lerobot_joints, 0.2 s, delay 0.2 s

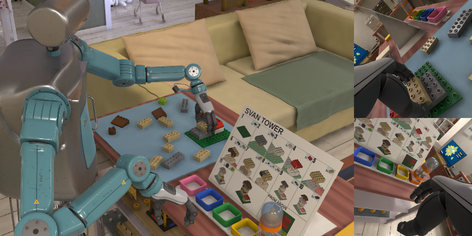R joints -2 60 -1 138 37 -78 42, 384 -321 948, 0 0 -100, 100 0 0, 57, tips 15 10 124, 21 83 125, 4 83 125. L joints 46 36 -25 58 76 -73 -66, 559 334 851, 1 0 -100, -50 87 0, 59, tips 16 -9 124, 21 -83 125, 5 -83 125. Torso joints 337. Base. Camera 308 -1316 1852, 7 86 -50, 100 -8 1
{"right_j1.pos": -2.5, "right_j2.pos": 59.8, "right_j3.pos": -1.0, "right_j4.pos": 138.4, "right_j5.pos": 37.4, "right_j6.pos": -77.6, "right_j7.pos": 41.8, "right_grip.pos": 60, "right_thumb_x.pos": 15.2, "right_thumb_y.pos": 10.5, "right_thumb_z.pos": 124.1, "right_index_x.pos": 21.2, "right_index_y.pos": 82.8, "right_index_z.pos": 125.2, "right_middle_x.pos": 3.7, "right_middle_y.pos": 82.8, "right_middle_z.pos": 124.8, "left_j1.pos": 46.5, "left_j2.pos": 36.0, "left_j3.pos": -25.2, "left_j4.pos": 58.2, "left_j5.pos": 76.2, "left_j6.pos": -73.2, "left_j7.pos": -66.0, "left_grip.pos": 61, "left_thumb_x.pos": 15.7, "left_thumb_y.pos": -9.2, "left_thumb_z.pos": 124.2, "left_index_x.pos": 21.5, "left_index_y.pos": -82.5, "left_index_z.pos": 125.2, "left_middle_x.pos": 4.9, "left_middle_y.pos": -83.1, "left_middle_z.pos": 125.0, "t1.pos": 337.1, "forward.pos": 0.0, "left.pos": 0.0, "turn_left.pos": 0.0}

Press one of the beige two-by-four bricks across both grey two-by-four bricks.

{"right_j1.pos": -2.5, "right_j2.pos": 59.8, "right_j3.pos": -1.0, "right_j4.pos": 138.4, "right_j5.pos": 37.4, "right_j6.pos": -77.6, "right_j7.pos": 41.8, "right_grip.pos": 60, "right_thumb_x.pos": 15.4, "right_thumb_y.pos": 10.0, "right_thumb_z.pos": 124.1, "right_index_x.pos": 21.1, "right_index_y.pos": 82.9, "right_index_z.pos": 125.2, "right_middle_x.pos": 3.7, "right_middle_y.pos": 83.0, "right_middle_z.pos": 124.8, "left_j1.pos": 46.4, "left_j2.pos": 36.0, "left_j3.pos": -25.3, "left_j4.pos": 58.3, "left_j5.pos": 76.1, "left_j6.pos": -73.4, "left_j7.pos": -65.9, "left_grip.pos": 67, "left_thumb_x.pos": 15.7, "left_thumb_y.pos": -6.0, "left_thumb_z.pos": 124.2, "left_index_x.pos": 21.6, "left_index_y.pos": -85.6, "left_index_z.pos": 125.2, "left_middle_x.pos": 4.9, "left_middle_y.pos": -86.5, "left_middle_z.pos": 125.0, "t1.pos": 337.1, "forward.pos": -0.1, "left.pos": 0.2, "turn_left.pos": 0.0}
